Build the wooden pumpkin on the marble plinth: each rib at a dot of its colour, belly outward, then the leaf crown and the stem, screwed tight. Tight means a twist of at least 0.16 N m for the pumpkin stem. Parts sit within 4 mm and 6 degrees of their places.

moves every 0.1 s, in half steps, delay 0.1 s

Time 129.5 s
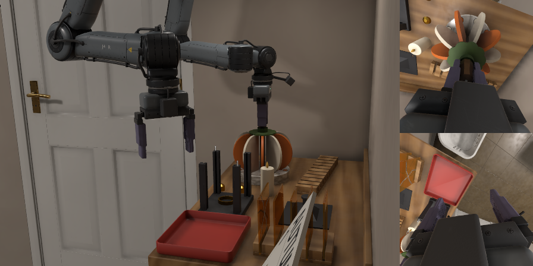C513 R478571493500600500406500465094e415512551 L546586623500600500532500595027e474522660

L499502501500602500500
L499500501500602500500
L499500501500602500500
L500500500500604500500
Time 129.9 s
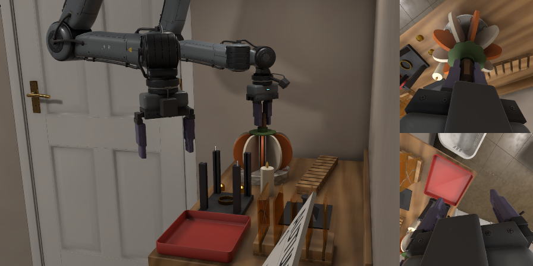C513 R478571492500600500406500465094e415512551 L546586623500600500589500545027e469521659

L500500500501604499500
L501500501501602499500
L501500501500602500500
L501500501500600500500
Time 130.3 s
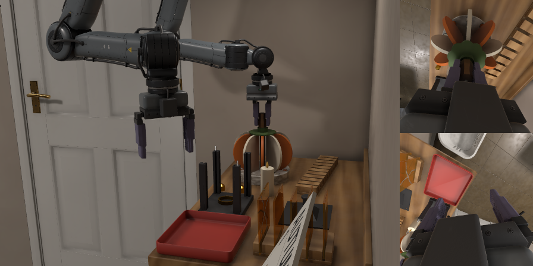C513 R477571492500600500406500465094e415512551 L546586623500600500595500468027e466520660

L501500501500600500500
L501500501500602500500
L503500500500602500500
L503500500500600500500
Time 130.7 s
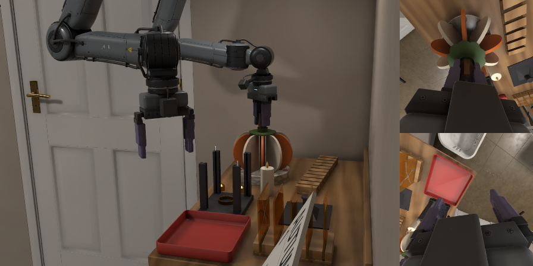C513 R477571492500600500406500465094e415512551 L546586623500600500543500410027e463519657

L503500500501600499500
L503500500500600497500
L503500500499600499500
L501500499500600500500
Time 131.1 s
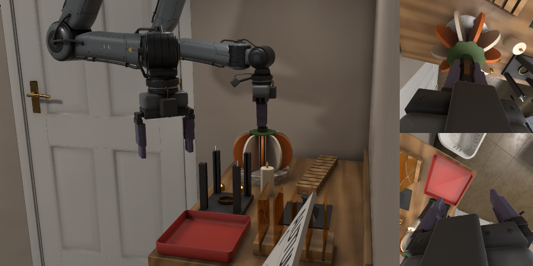C513 R478571493500600500406500465094e415512551 L546586623500600500467500405027e462519656

L501500499500600500500
L501500499500602500500
L501500499501602499500
L501500499500600500500
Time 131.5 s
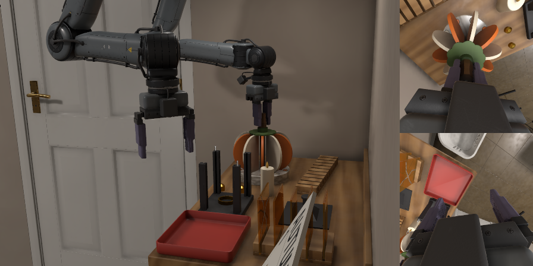C513 R478571493500600500406500465094e415512551 L546586623500600500410500457027e463520653

L501500499500600500500e519510480
L501500499500600500500
L500500497500600500500
L500500497500600500500
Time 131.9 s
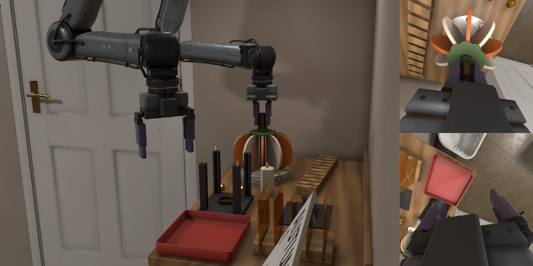C513 R478571492500600500406500465094e415512551 L546586623500600500406500533027e467522649

L500500497500602500500e513504491
L500500497500602500500e504502502
L499500499500600500500e499500501
L499500499500600500500e497500500
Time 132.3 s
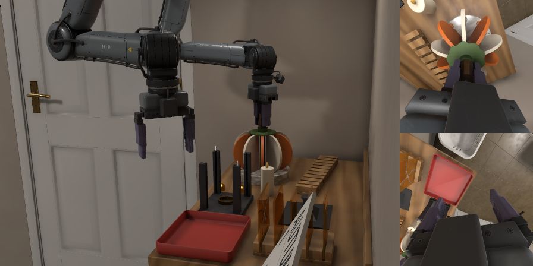C513 R478571493500600500406500465094e416512551 L546586623500600500457500590027e470522647

L499500499500600500500e499500499
L499500499500602500500e500500497
L500500500500602500500e499500499
L500500500500602500500e500500497
